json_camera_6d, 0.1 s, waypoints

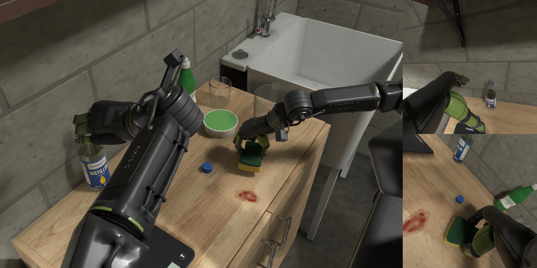R 144 57 1061, 1 74 67, -94 -23 26, 42, tips 14 12 125, 24 69 126, 7 69 126, -10 41 65, -21 39 58. L -165 -11 694, -14 27 95, 97 21 9, 96, tips 15 12 123, 21 -106 124, 4 -106 125, -13 -107 122, -28 -104 102. Camera 1598, 0 -74 -67
{"right": {"position": [0.144, 0.057, 1.061], "rotation": [-0.346, 0.630, -0.696, -0.938, -0.227, 0.261], "gripper": 0.042, "thumb": [0.014, 0.012, 0.125], "index": [0.024, 0.069, 0.126], "middle": [0.007, 0.069, 0.126], "ring": [-0.010, 0.041, 0.065], "little": [-0.021, 0.039, 0.058]}, "left": {"position": [-0.165, -0.011, 0.694], "rotation": [0.175, -0.940, 0.293, 0.974, 0.209, 0.088], "gripper": 0.096, "thumb": [0.015, 0.012, 0.123], "index": [0.021, -0.106, 0.124], "middle": [0.004, -0.106, 0.125], "ring": [-0.013, -0.107, 0.122], "little": [-0.028, -0.104, 0.102]}}

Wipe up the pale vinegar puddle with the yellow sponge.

{"right": {"position": [0.145, 0.077, 1.080], "rotation": [-0.341, 0.634, -0.694, -0.940, -0.225, 0.256], "gripper": 0.026, "thumb": [0.015, 0.020, 0.125], "index": [0.023, 0.065, 0.126], "middle": [0.006, 0.065, 0.125], "ring": [-0.010, 0.041, 0.064], "little": [-0.021, 0.039, 0.058]}, "left": {"position": [-0.167, -0.007, 0.702], "rotation": [0.153, -0.952, 0.265, 0.976, 0.188, 0.114], "gripper": 0.096, "thumb": [0.015, 0.012, 0.123], "index": [0.021, -0.106, 0.124], "middle": [0.004, -0.106, 0.125], "ring": [-0.013, -0.107, 0.122], "little": [-0.028, -0.104, 0.102]}}
